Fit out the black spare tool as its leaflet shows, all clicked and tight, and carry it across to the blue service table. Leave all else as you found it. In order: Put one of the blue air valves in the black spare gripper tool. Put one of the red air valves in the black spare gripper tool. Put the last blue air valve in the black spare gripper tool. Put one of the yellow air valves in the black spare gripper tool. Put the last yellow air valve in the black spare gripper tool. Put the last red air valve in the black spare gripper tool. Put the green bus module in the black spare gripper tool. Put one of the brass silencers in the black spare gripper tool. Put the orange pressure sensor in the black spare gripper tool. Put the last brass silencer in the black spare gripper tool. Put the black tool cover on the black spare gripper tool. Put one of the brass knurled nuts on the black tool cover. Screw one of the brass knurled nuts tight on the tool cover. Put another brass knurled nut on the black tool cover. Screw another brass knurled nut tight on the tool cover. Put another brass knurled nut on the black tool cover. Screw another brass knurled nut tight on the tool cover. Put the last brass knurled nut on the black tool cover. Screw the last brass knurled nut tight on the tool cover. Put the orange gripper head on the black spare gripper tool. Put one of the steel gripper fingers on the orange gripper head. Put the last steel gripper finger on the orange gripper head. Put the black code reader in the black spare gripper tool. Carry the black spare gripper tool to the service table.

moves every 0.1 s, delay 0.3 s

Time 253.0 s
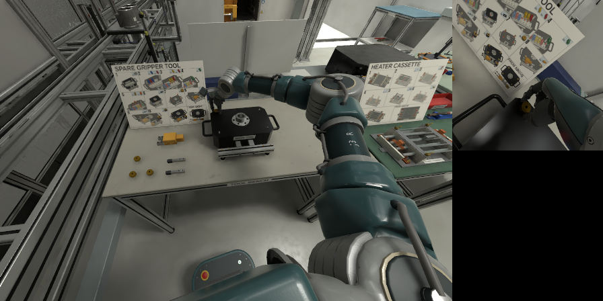C552 R489615402497600501454498589007t506531625i524561626m506545569r490541562l479540555e562552325 E483552

hold
Rt502499500i498501500
Rt500496500i499504500
Rt499496500i500505500
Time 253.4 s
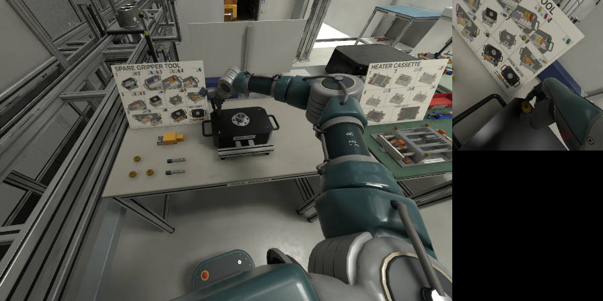C552 R489615402497600501454498589010t514529625i516564626m506545569r490541562l479540555e562552325 E483552

Rt495497500i504503500
Rt489501500i510499500
Rt486505500i514494500
Rt488508499i512492499
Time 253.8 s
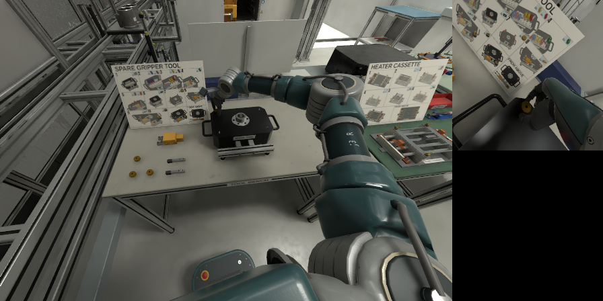C552 R489615402497600501454498589016t514525625i515568626m506545569r490541562l479540555e562552325 E483552

Rt496509499i505492499
Rt504511499i497490498
Rt509512499i493488497
Rt511508500
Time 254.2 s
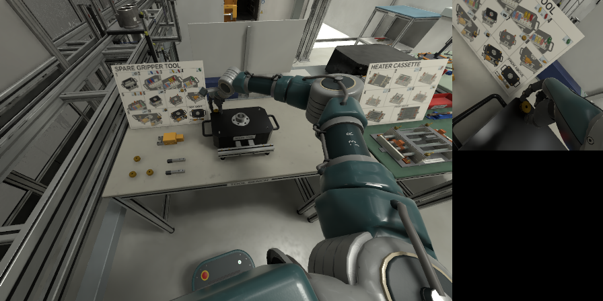C552 R489615402497600500454498589008t499530624i531562625m506545569r490541562l479540555e562552325 E483552

Rt511507500
Rt511507499i494491497
Rt511508498i494491496
Rt511508498i493491496
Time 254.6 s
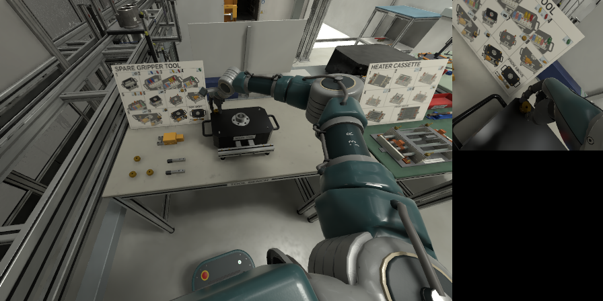C552 R489615402497600501454498589002t502534624i528558626m506545569r490541562l479540555e562552325 E483552

Rt512509497i494490496
Rt512510497i494490496
Rt511512496i495489496
Ri496488496
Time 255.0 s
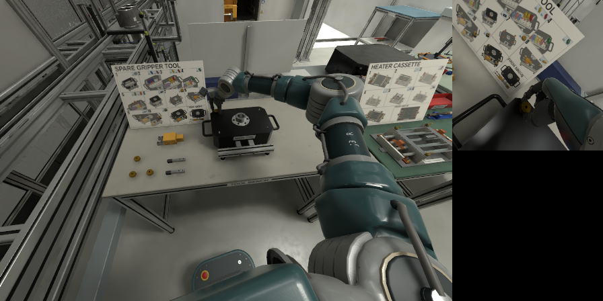C552 R489615402497600501454498589007t506531625i524562626m506545569r490541562l479540555e562552325 E483552

Rt503500499i497500499
Rt501497500i498503500
Rt501495500i500504500
Rt498497500i502503500
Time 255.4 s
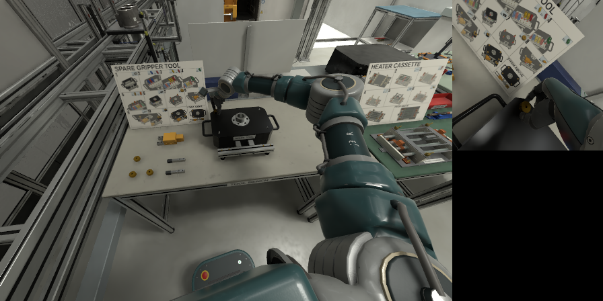C552 R489615402497600501454498589011t514529625i516564626m506545569r490541562l479540555e562552325 E483552

Rt492499500i508501500
Rt486504500i512496500
Rt486507500i513493500
Rt492508500i508492500
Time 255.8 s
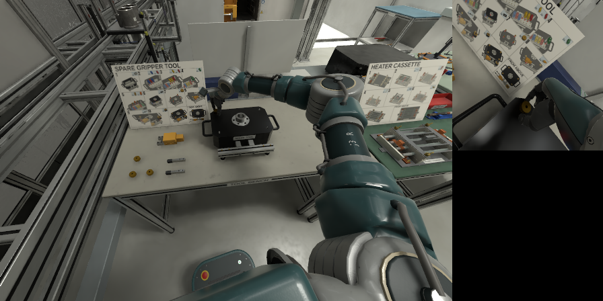C552 R489615402497600500454498589017t513524624i517568626m506545569r490541562l479540555e562552325 E483552

Rt501510499i501491498
Rt508512499i494488497
Rt510512498i493488496
Rt511507499i494491497
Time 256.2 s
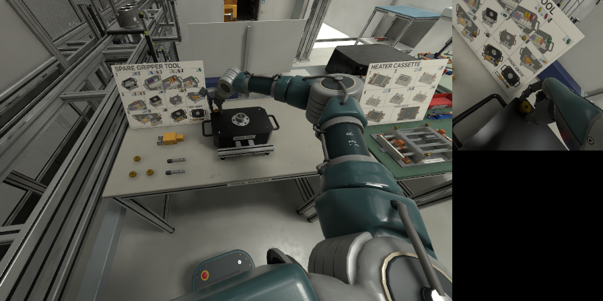C552 R489615402497600500454498589006t499531625i531561626m506545569r490541562l479540555e562552325 E483552

hold
Rt511507499i494491497
Rt511508498i493491496
Rt512509497i493491496
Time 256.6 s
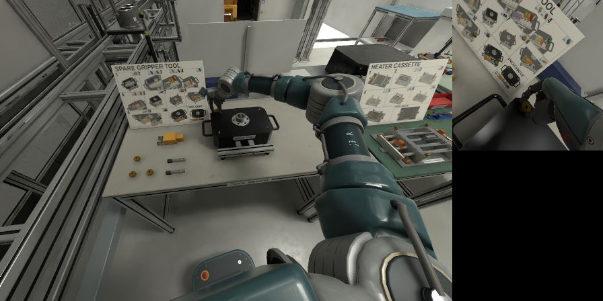C552 R488615402497600501454498589002t502534624i528559626m506545569r490541562l479540555e562552325 E483552

Rt512510497i494490496
Rt511511497i495489496
Rt509512496i496488496
hold
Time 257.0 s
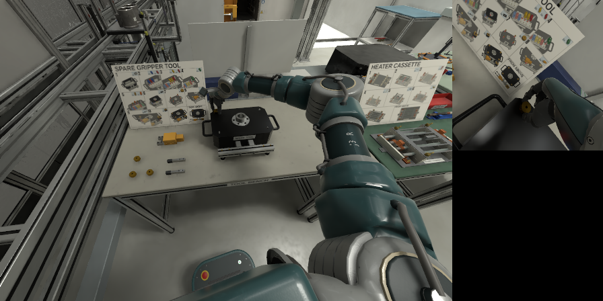C552 R489615402497600501454498589008t508530625i522563626m506545569r490541562l479540555e562552325 E483552

Rt501499500i498502500
Rt500496500i500505500
Rt499496500
Rt495498500i506502500
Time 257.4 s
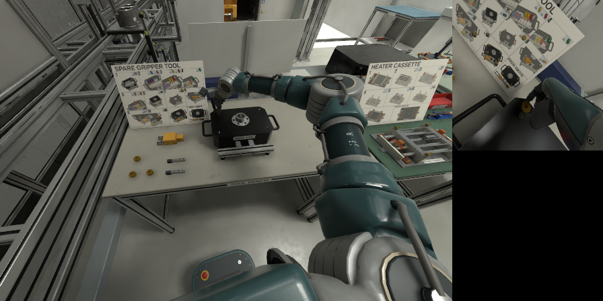C552 R489615402497600501454498589011t515528625i515564626m506545569r490541562l479540555e562552325 E483552

Rt489502500i511498500
Rt486506500i514494500
Rt489508499i510492499
Rt497509499i503492499
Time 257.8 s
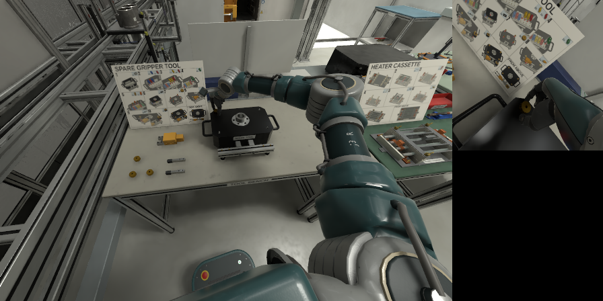C552 R489615402497600501454498589017t511525625i519568626m506545569r490541562l479540555e562552325 E483552

Rt505511499i496489498
Rt509512499i493488497
Rt511507500i494490497
hold
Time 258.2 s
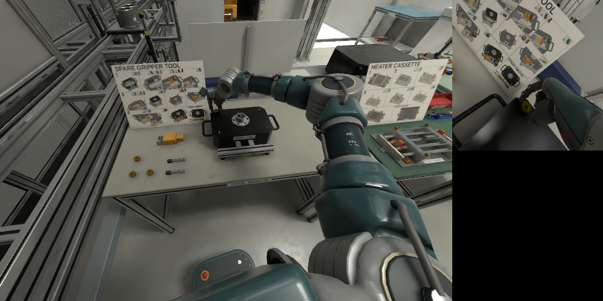C552 R489615402497600500454498589003t500534624i530559625m506545569r490541562l479540555e562552325 E483552

Rt511507499i494491497
Rt511508498i494491496
Rt511509497i493491496
Rt512510497i494490496
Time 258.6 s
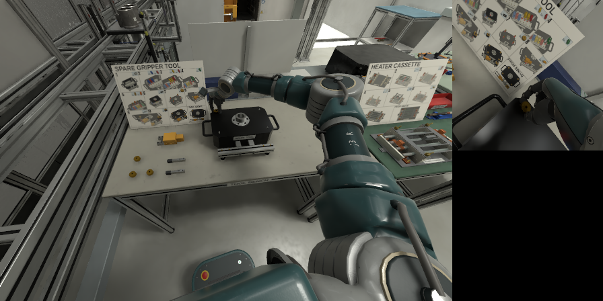C552 R489615402497600501454498589003t503534625i528559626m506545569r490541562l479540555e562552325 E483552

Rt511511497i494489496
Rt510512496i495488496
Rt509513496i497488496
Rt503499499i498501499
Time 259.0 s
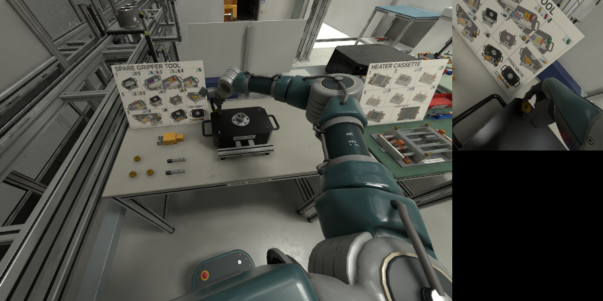C552 R489615402497600501454498589009t509530625i521563626m506545569r490541562l479540555e562552325 E483552

Rt501497500i499504500
Rt500496500i500504500
Rt496497500i503503500
Rt491500500i509500500
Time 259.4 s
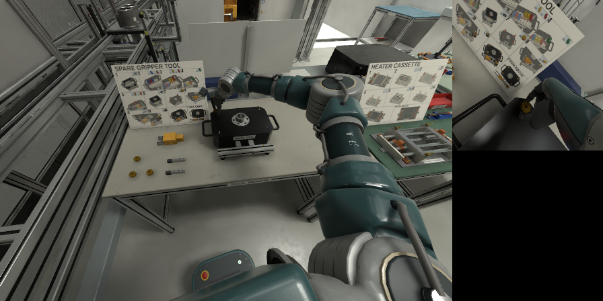C552 R489615402497600501454498589012t515528624i515565626m506545569r490541562l479540555e562552325 E483552

Rt486504500i513496500
Rt487507500i513493500
Rt493508499i506492499
Rt503510499i499490498
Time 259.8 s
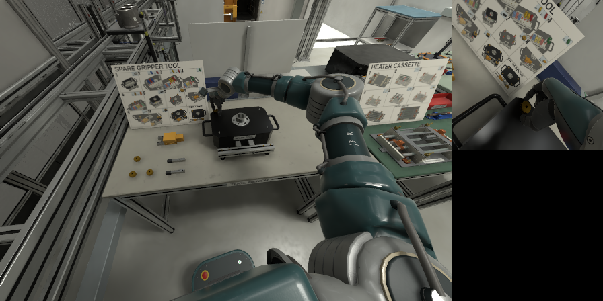C552 R489615402497600500454498589016t508525625i522568626m506545569r490541562l479540555e562552325 E483552

Rt509512499i494488497
Rt510512499i493488497
Rt510507500i494491498
Rt511507499i494491497
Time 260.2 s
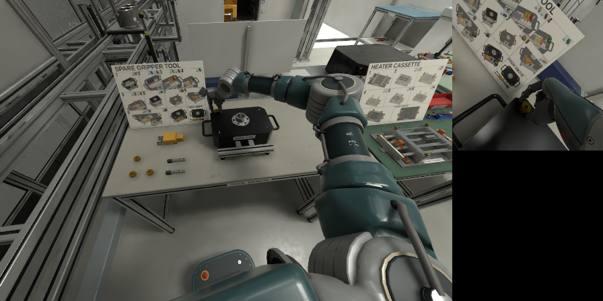C552 R488615402497600500454498589002t501534624i530559625m506545569r490541562l479540555e562552325 E483552

Rt511507498i494491496
Rt511508498i494491496
Rt512509497i494490495
R500500498i494490496
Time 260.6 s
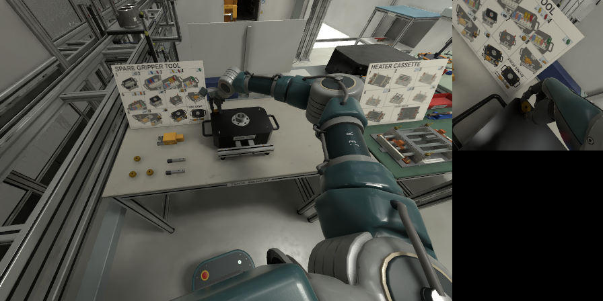C552 R488615402497600501454498589004t503533625i527560626m506545569r490541562l479540555e562552325 E483552

Rt511512496i495489496
Ri496488496
Rt507513496
Rt501498500i499502500
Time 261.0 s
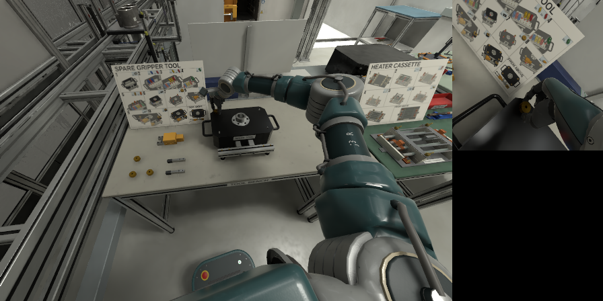C552 R489615402497600501454498589010t510529625i519563626m506545569r490541562l479540555e562552325 E483552

Rt500495500i500505500
Rt498496500i502504500
Rt493498500i507501500
Rt487503500i512497500
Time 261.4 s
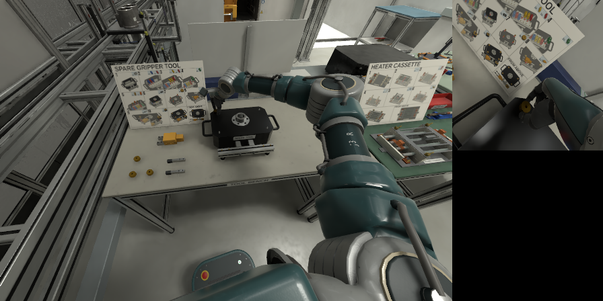C552 R489615402497600501454498589012t515527625i515565626m506545569r490541562l479540555e562552325 E483552

Rt485507500i513494500
Rt491508500i509493500
Rt499509499i501491499
Rt507511499i495489498
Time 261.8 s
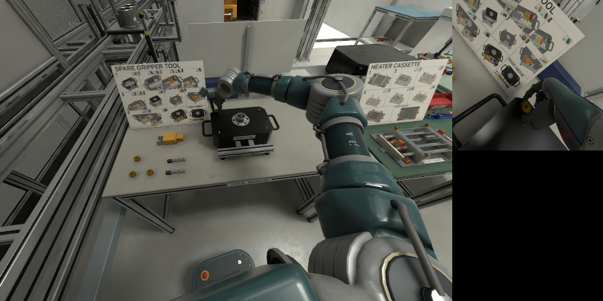C552 R489615402497600500454498589014t505526625i525566626m506545569r490541562l479540555e562552325 E483552

Rt510512498i493487496
Rt510507500i494490497
Rt511506500i495491497
Rt511507499i494491496
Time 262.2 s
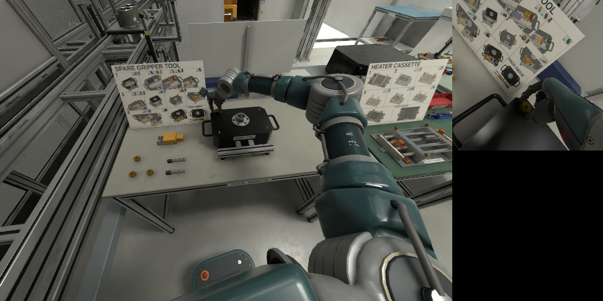C552 R489615402497600500454498589001t501535624i529559626m506545569r490541562l479540555e562552325 E483552

Rt511508498i494491496
Rt511508497i493490496
Rt512509497i494489496
Rt511511496i494489495
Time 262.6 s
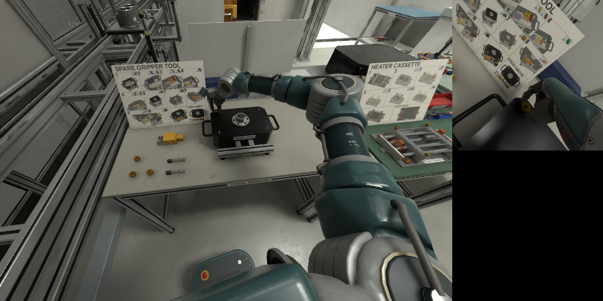C552 R489615402497600501454498589005t504533625i526561626m506545569r490541562l479540555e562552325 E483552

Rt510512496i496488496
hold
Rt502499500i498501500
Rt500496500i499504500
